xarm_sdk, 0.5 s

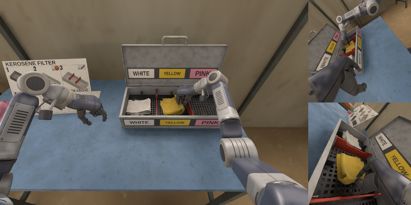R 654 -149 66, 8 9 -99, 42 90 11, 0, tips 15 37 124, 16 55 126, 7 44 69, -10 41 60, -21 40 54. L 455 233 167, 0 0 -100, -34 94 0, 25, tips 15 -19 124, 15 -75 126, 6 -43 74, -10 -40 66, -21 -39 60. Base. Head 0 45. Camera 115 1 615, 70 0 -71, 0 -100 0
right.set_servo_cartesian([654.0, -148.9, 66.3, 173.5, 2.0, 155.0])
right.set_gripper_position(0)
right.move_thumb(14.6, 37.1, 123.6)
right.move_index(16.3, 55.1, 125.6)
right.move_middle(6.7, 43.5, 68.9)
right.move_ring(-9.5, 40.8, 59.7)
right.move_little(-21.3, 39.7, 54.2)
left.set_servo_cartesian([455.1, 233.3, 167.3, -179.9, -0.3, -160.2])
left.set_gripper_position(224)
left.move_thumb(14.6, -18.7, 123.9)
left.move_index(15.0, -74.7, 125.7)
left.move_middle(6.4, -43.3, 73.8)
left.move_ring(-9.6, -39.9, 65.5)
left.move_little(-21.3, -39.3, 60.0)
base.move(0.0, 0.0, 0.0)
head.move(-0.1, 45.1)

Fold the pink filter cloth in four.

right.set_servo_cartesian([654.2, -148.5, 77.7, 175.8, 2.2, 155.0])
right.set_gripper_position(88)
right.move_thumb(15.3, 28.4, 124.2)
right.move_index(15.0, 64.7, 125.4)
right.move_middle(6.4, 44.0, 73.7)
right.move_ring(-9.6, 40.2, 65.5)
right.move_little(-20.7, 39.2, 59.2)
left.set_gripper_position(222)
left.move_thumb(14.5, -18.8, 123.9)
left.move_index(14.5, -74.5, 124.8)
left.move_middle(6.4, -43.4, 73.9)
left.move_ring(-9.7, -39.9, 65.7)
left.move_little(-21.1, -39.3, 60.0)
base.move(0.0, 0.2, 0.0)
